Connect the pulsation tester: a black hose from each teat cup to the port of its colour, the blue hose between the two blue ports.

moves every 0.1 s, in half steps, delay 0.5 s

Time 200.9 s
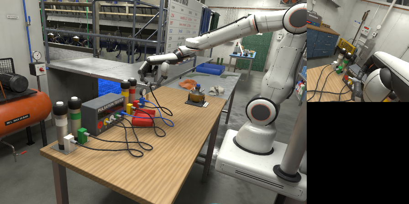C520 R493571486467592479406467506000t525553653i526579656m509564589r485561579l469559572e626487450

R471552479495556487500
R474552480495558487500
R474550480495560489500
R475546481493558490500
R477544485491558491500
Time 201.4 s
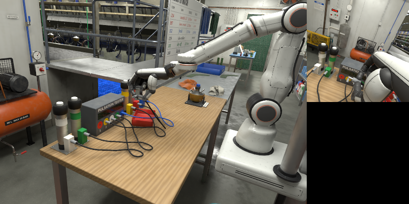C520 R481586479461591486421475555000t525553653i526579656m509564589r485561579l469559572e623486454

R477544485491560491500
R478544487492560493500
R477544485490562494500
R477544485490560494500
R475546486493560495500
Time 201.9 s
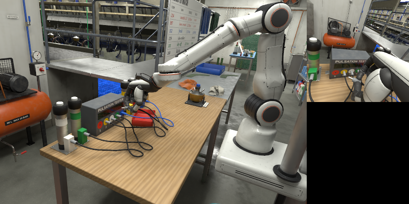C520 R474599475467595499459487590000t525553653i526579656m509564589r485561579l469559572e603488454

R474552484493560495500
R463552490495554494500
R448550500497542495500
R446540509498526496500
R455524516
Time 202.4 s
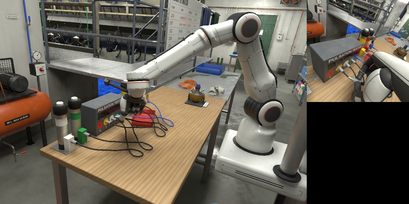C520 R468610471475596508514496599000t525553653i526579656m509564589r485561579l469559572e575498448

R471506517498500501500
hold
R499496503t504525486i505477485
Rt504521489i504481489m500501498r500501499l500501499
Rt503517491i503484491
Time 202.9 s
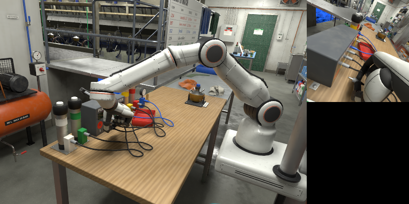C520 R456623470484598514551496586000t525553653i526579656m509564589r485561579l469559572e549520444

Rt503513493i503488493
Rt503512495i502490495
R504496503m500499501l501499501
Ri501489494r500500501
hold
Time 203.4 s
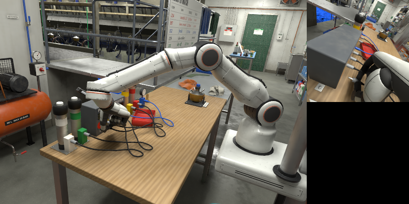C520 R453623472484598513551497586000t525552654i526579656m509565588r485561578l468560571e547524445

hold
R498500505
R491502509501500497500
R486502512
R487502509
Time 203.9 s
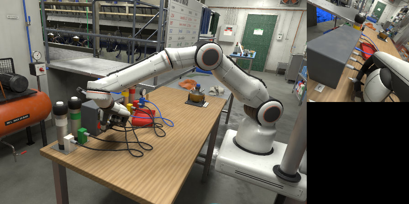C520 R453623472483598513550497586000t525552654i526579656m509564588r486562579l468560572e547523445

R490500507
R494498505
R496498505
R497498504
R497496504
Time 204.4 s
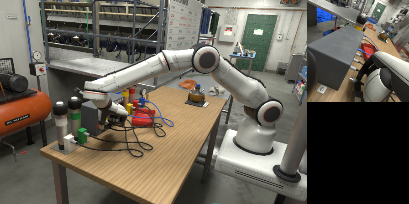C520 R451624474485598513550496586000t525552654i526579656m509564588r486562579l468559572e545526446

R499496503
hold
hold
R496498502
R489498505
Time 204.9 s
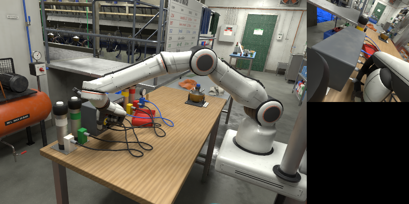C520 R449624475485598513550496586000t525552654i526579656m509564588r486562579l468559572e543529446

R488498506m500500501
R486498507t504515492i503487492
R484498508t504518491i503484491
R486498507t504520489i504481489
R482498509t505523487i505479487
R479498508t504525486i505476484
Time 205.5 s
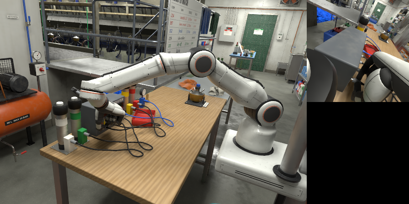C520 R447624475485598513551496586000t524552654i526579656m509564588r486562579l468559572e542530447

R478498509t506526485i506474483
R478498509t506525485i506474483
R479498508
R479498508
hold
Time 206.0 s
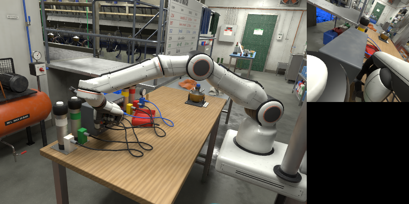C520 R445624476485598514551496586000t523553653i526580656m509564589r486562579l468559572e540533447

hold
hold
hold
R479496508
hold
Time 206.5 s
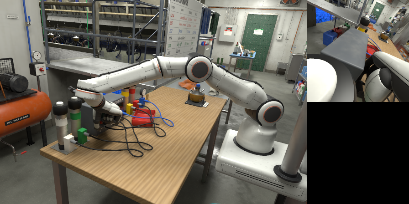C520 R444624476485598514552496585000t520555653i526580656m509564589r486562579l468559572e539535447

R479496506
R482494505
R481494507
R482496509
hold
R481498507
hold
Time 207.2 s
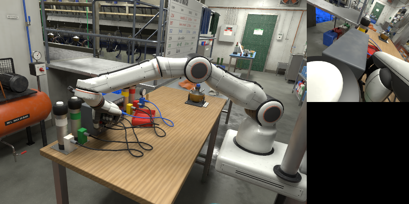C520 R443624476485598514552496585000t519555653i526581657m509564589r486562579l468559572e539536447

R482498505
R482496505
hold
R483496506
hold
hold
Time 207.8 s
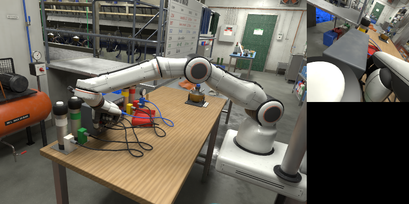C520 R443624476485598514552496585000t519555653i526581657m509564589r486562579l468559572e539537447

R493498504t505513494i503485492
R504498503t500499500i500499500
R505498502497496499500i500501500
Rt500499500i500502500
Rt500499500i500502500
R504498500t500498499i500503500
R514486497497498499500t502490500i499509500m500498506r500498505l501498505
R529470494496496500500t503487501i498514500m500499508
R556458508496500500500t503490502m500499508r500497510l501497508
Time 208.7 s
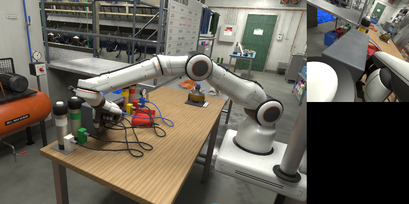C520 R443623477484598514551496586000t519553654i526581657m509564589r486562579l468559572e540534447

R579456527498510501500t502495501i499504500m499500509r500499506l500499505
R594464553498522501500t502499500i500499500m499500508r500501505l500500504
R604474575496530502500m500500506r500500503l501500502
R602482589495534503500m500500503r500500503l501500502
R602484598494536505500i500499500l501500502
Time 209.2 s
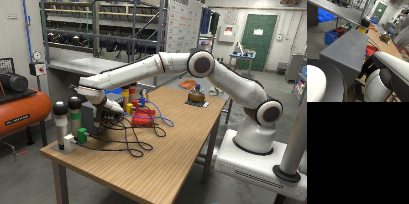C520 R446621476484598512549497587011t521544654i525591657m509562594r486560583l469558576e543529447

R594486605496532506500r500499502l501500502
R586490611498526505500
R575494617500518504500l500499501
R570496624502512504500r500499501l500499501
R565496622505506502500
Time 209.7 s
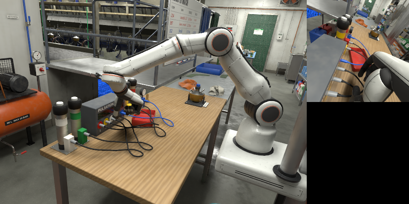C520 R470613491483598512565502576017t524540654i524594657m509562605r486559591l469556582e558510455

R563496623507500501500
R561498624506494499500
R555498625507488496500
R544500630507484496500
R531500635508478498500
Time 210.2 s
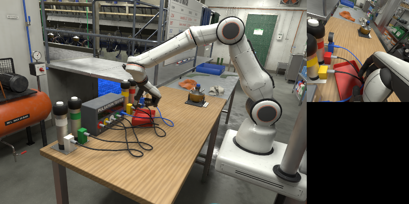C520 R492611520479597513579509561017t524540654i524594657m509562605r486557593l469555584e572500466

R515500634509472500500
R501502634509470500500
R490504633512470501500
R481506633513468504500
R479510616513474507500
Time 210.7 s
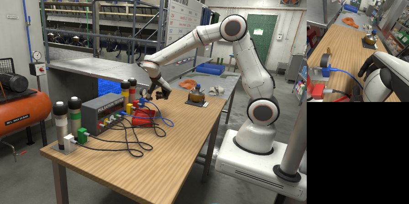C520 R506611554478597515574506567017t524540654i524594657m509562605r486557594l470555585e579498476

R480516593510484506500
R482524561509492504500
R484528531
R491518509
R496504502503500501500
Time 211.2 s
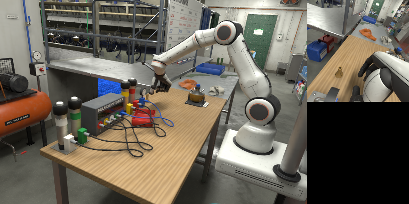C520 R505613590474596513552502586017t524540654i524594657m509562605r486557594l470555585e579504490

hold
hold
hold
hold
R500500496
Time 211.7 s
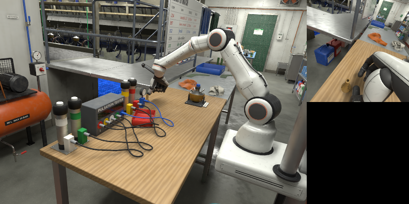C520 R501619605470594515545500589017t524540654i524594657m509562605r486557594l470555585e575511499

hold
hold
hold
R494502501
R488510504
R482516505
